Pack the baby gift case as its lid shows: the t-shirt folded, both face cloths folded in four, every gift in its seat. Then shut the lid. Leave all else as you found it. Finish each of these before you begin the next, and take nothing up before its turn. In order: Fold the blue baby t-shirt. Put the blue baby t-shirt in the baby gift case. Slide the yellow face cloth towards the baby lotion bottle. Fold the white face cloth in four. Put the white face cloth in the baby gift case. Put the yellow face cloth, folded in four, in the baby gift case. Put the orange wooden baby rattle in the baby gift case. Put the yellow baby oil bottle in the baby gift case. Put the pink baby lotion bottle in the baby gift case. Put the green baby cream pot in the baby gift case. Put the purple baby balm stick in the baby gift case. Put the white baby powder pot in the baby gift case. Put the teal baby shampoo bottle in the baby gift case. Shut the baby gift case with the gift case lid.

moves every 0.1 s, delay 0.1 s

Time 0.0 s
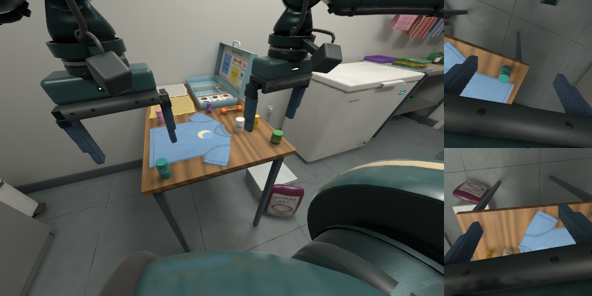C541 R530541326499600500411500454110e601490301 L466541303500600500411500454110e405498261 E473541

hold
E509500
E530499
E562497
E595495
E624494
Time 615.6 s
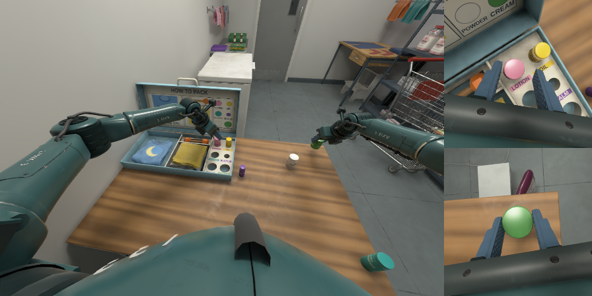C545 R616612387500585553600500501040e614547285 L498610388542585532560500420046e423552318 E508545

R484481492499487501500 L508490483500503500500
R480485490500484501500 L510492480500504500500
R478488488500483500500 L512494477500506500503
R476491487500482500500 L514495476500507500500
R474494486500481501500 L515497475500508500500
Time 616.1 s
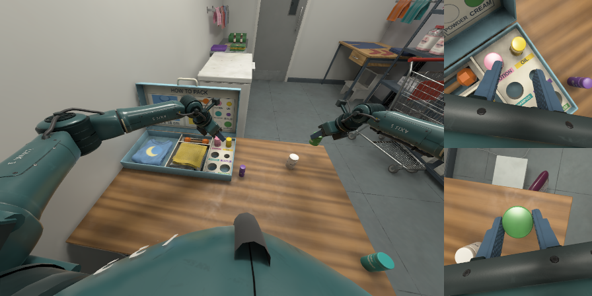C545 R607603382486585551596500526040e619543280 L503605379544585529555500416048e419550317 E508545

R474496485500481501500 L515498475500508500500
R474497485500482501500 L515500476500508500500
R474497485499482500500 L515501478500507500500
R474498484499481500500 L515502481500506500503
R474499483500481501500 L514503483500506500500
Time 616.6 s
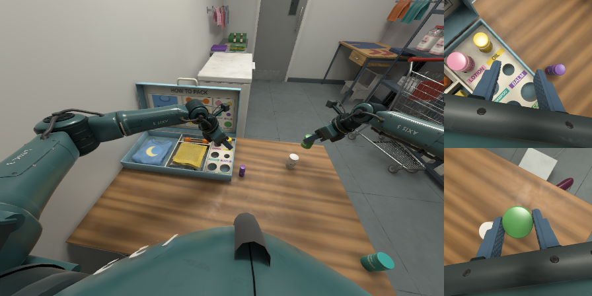C545 R593600374470585544582500558040e622543277 L511604366548585523542501409049e419550317 E508545

R474500482500481501500 L514504484500505500500
R474500481499482500500 L514504485500504500500
R475501482499482500500 L513505487499504500500
R477501483500482501500 L512506487499504500500
R478501483500483501500 L512507487500504500500
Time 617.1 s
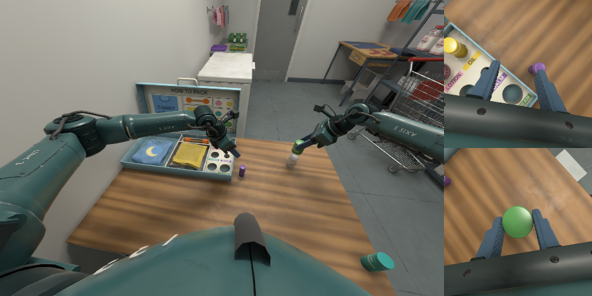C545 R579600364457585530557500582040e623544275 L518606357550585518534500406052e422551317 E508545

R479501484500485500500 L511507488500503500500
R482501486500487500500 L511507489500503500500
R485501487499488500500 L510507490500503500500
R488501490499490501500 L508507492500503500500
R490501492500493501500 L505506494
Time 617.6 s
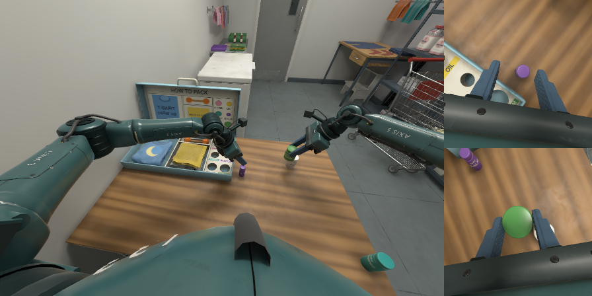C545 R569601356450585517533500594040e622546276 L524610351550585515528500404052e425554318 E508545

R493501495500496500500 L504505496500501500500
R497500497500497500500e500496501 L503503497e502498501
R499500499
R500500500
hold
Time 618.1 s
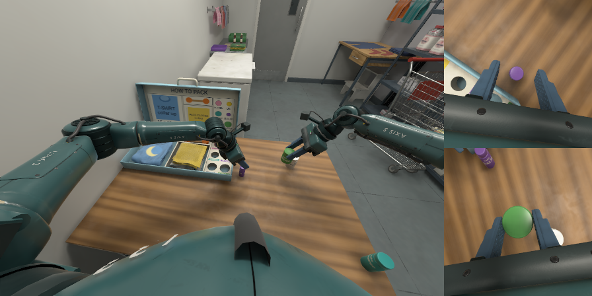C545 R566602353448585513524500597040e622545277 L526612349551585514526500404052e427554318 E508545

L500500500
hold
L500502500
L500505500500500500497
L500510499
L500513499500501500496
L501515499
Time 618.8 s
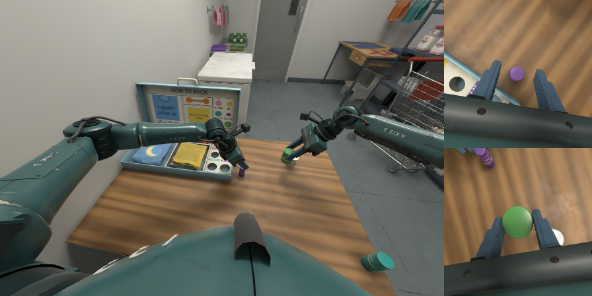C545 R566602353448585513525500597040e622545277 L526614349551585514526500404049e427555318 E508545

L501515500
L500516500
L500514500500500499497
L501510500
L501507500
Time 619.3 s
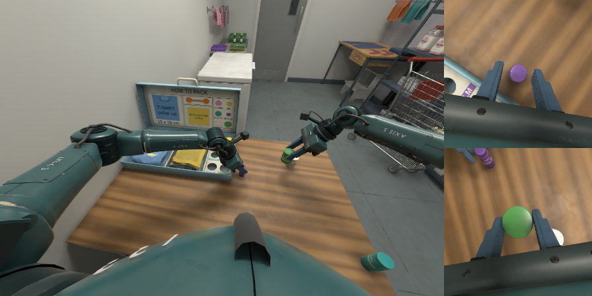C545 R566602353448585513525500597040e622545277 L526622349551585514526500403042e428559317 E508545

hold
L500501500
hold
hold
L500500500500500500496
hold
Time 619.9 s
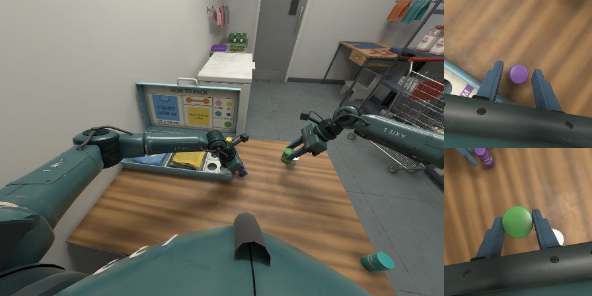C545 R566602353448585513525500597040e622545277 L527624349552585514526500403042e429560317 E508545

L500500500500500500496
hold
L500500500500500500496
hold
L500500500500500500496
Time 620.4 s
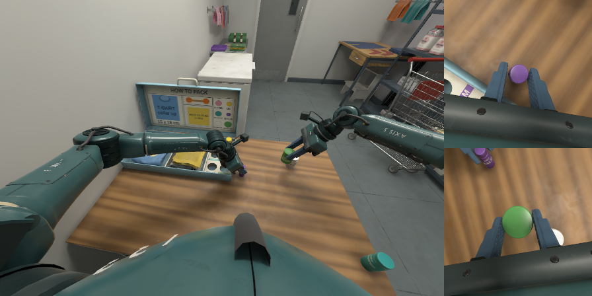C545 R566602353448585513525500597040e622545277 L527624349552585514526500403030e429560317 E508545

hold
L500500500500500500496
hold
L500500500500500500496
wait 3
L500497500
L500494500
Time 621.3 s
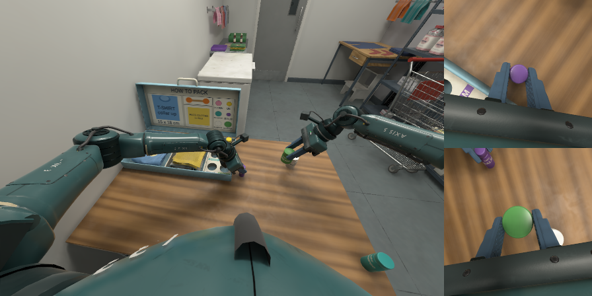C545 R566602353448585513525500597040e622545277 L527624349552585514526500403024e429560317 E508545

L500490500
L500487500
L499484501
L498481502
L497480504
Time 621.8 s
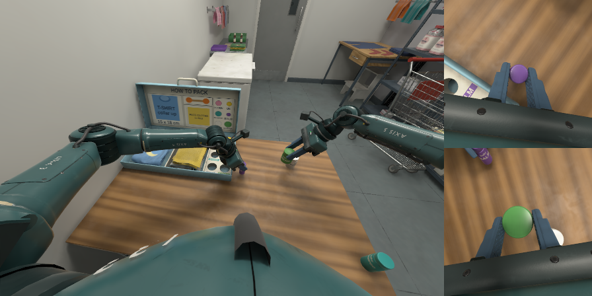C545 R566602353448585513525500597040e622545277 L526618349552585514526500403024e428558318 E508545

L495481507
L492484512
L489487515
L486491518
L484493520
